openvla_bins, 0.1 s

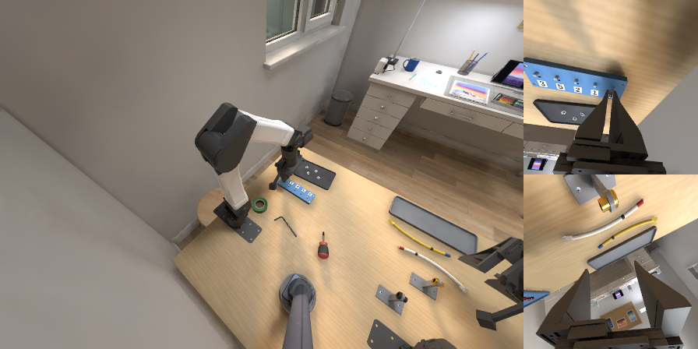R 556 250 461, 23 1 97, -70 -69 18, 75. L 95 23 753, 16 46 87, -77 -49 40, 9. Camera 639, 0 -62 -78

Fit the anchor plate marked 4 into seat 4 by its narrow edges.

128 128 128 128 128 128 255 128 128 128 128 128 128 0
